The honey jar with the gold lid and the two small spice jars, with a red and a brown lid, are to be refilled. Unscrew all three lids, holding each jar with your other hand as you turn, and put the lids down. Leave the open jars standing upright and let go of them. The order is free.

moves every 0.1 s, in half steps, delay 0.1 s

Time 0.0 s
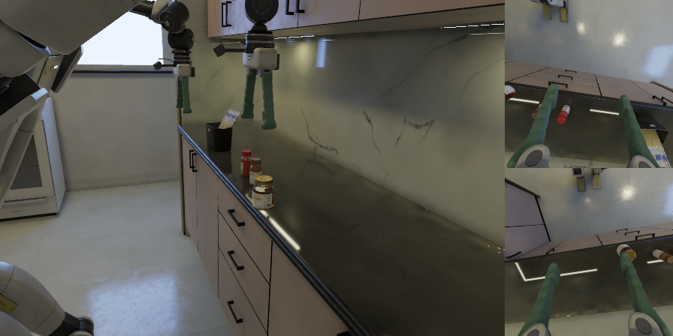C519 R503541461500600500464500593124e479453392 L434555590500600500464500593124e364456584

hold
R500506500e508514503 L500506500
R500520500e523544500 L500520500e504512499
R500536500499500502500e526560499 L500534500499500502500e504526499
R503546499e517556500 L500544500e504538501
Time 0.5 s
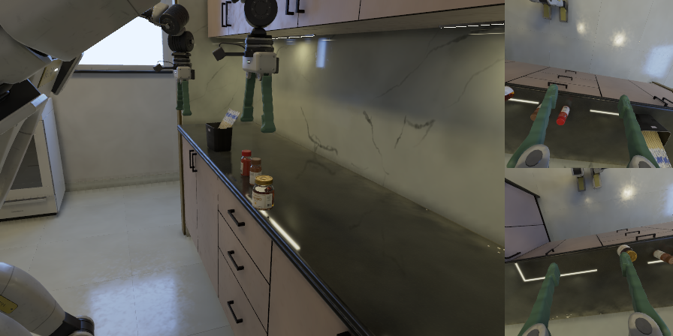C519 R503545461500600500464500593124e481458392 L434559590500600500464500593124e364457584

R502552501e513550498 L500552500e503544503
R499546502e511544500 L500546500e501542504
R497538501e507538498 L498540499e499538504
R498536499e505536498 L500536500e499536502
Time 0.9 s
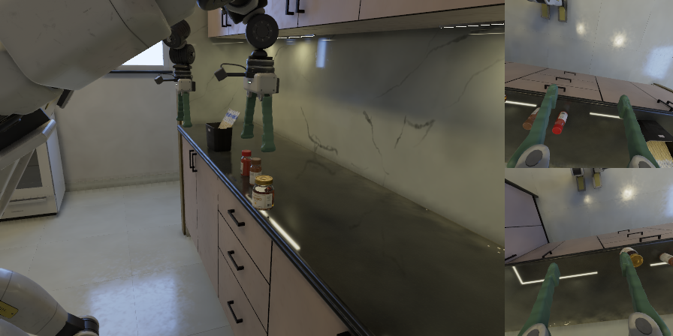C519 R503556461499600500464500593124e485470392 L434570590499600500464500593124e365466585

R501540498e507538498 L500538500e499538502
R503540499e507540498 L502540501e499538502
R500538500e507540498 L502542501e499538502
R499540502e507540498 L500540500e499538502
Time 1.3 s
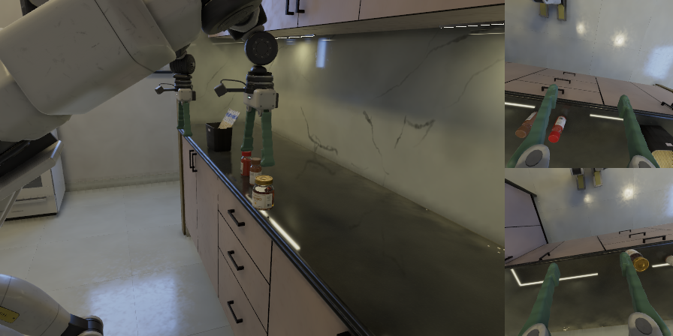C519 R504564461499600500464500593124e486478391 L434579590499600500464500593124e365475585

R500536500e505536498 L498536499e497536503
R500526500501500498500e503530497 L500526500501500498500e496530501
R500512500e501518498 L500512500e494518498
R498502499
